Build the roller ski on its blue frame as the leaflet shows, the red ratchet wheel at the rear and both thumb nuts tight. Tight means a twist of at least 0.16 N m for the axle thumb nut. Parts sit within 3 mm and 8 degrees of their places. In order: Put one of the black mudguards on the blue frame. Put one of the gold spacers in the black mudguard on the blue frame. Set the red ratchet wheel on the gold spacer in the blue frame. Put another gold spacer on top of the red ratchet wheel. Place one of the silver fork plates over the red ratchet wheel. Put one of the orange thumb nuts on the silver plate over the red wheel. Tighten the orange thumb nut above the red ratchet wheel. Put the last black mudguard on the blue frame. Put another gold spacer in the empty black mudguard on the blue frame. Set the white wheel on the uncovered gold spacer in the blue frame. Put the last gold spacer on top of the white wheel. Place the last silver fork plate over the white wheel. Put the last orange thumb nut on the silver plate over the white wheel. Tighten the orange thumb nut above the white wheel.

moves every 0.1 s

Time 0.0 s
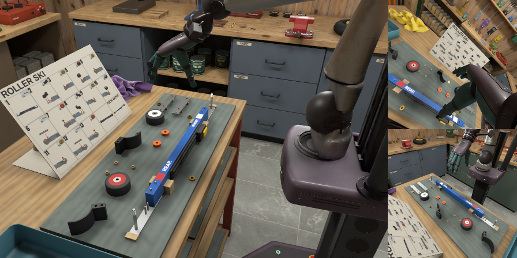C533 R485594457500600500403500525096t515488623i521606624m504606625r487607622l472604602e597521439

R501500501
B497505495
B492515484
B486526473
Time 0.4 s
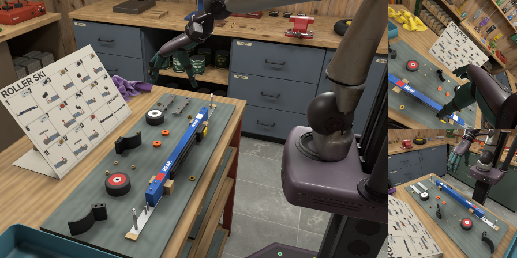C533 R486595457500600500404500527096t515488623i521606624m504606625r487607622l472604602e597521436

B484530470
B487523477
hold
R500500504
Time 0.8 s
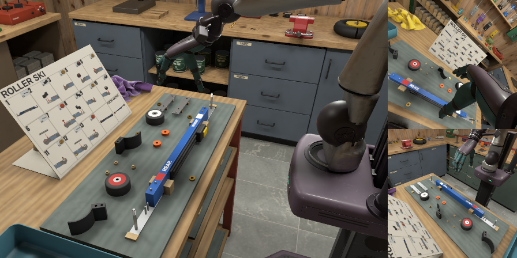C533 R490594453500600500405500532096t515488623i521606624m504606625r487607622l472604602e600521426

hold
hold
hold
hold
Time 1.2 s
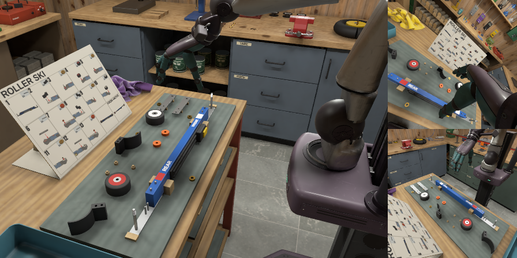C533 R490594454500600500405500532096t515488623i521606624m504606625r487607622l472604602e600521427

hold
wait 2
Ri501500500r500495501
Rm501500500r500472499l501485506
Ri502500500m502500500r501440477l505454502
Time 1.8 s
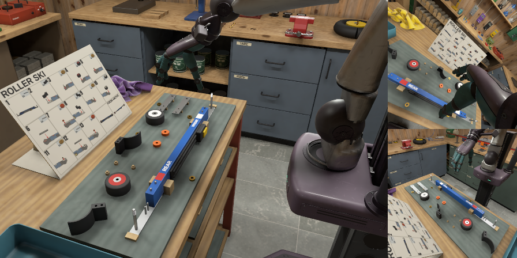C533 R490594454500600500405500532096t515488623i522605624m504606625r487589622l472596606e600521427

Rr502441452l507436478
Rr504464447l506451454
Rr502491466l504479458
Rl501499479
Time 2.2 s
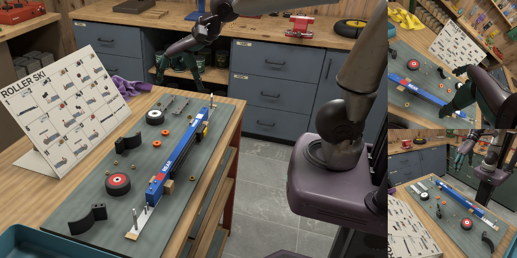C533 R490594454500600500405500532096t515488623i523606624m506606625r490540568l478538565e600521427

Rr500501497l500502493
R499501499500501500500t500509501i501488501m500491500r500500499l501501496
R496505494500503500500t500512501i501485501m500488500r500500499
R489511487500507500500t500512501i500486500m500488500
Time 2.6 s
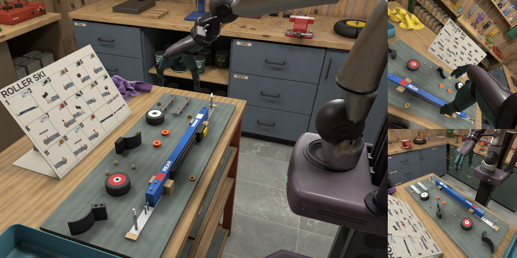C533 R489595453500600500406500534082t515497624i524593625m506597625r490540566l479539560e599521427

R480520476500512500500t500512500i500489500m500488500
R472528467500517500500t500513500i500488500m500488500
R466534460500521500500t500513500i500487500m500488500
R464537457500523501500t500512500i500488500m500488500
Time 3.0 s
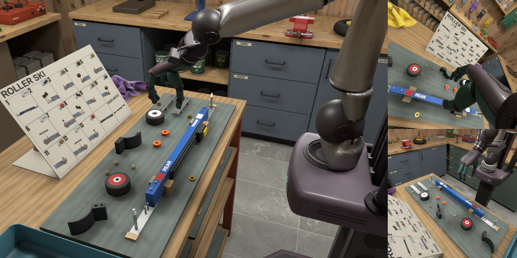C533 R480604442501600500414501551054t515512624i524578625m506583625r490540566l479539560e590521429

R462537456500524501500t500511500i500495500m501488500
R462538456500524501500t500509500i500495500m501493500
R462538456500524501500t500502500i500496500m500495500
R462538456500524501500t500503500i500497500m500497500
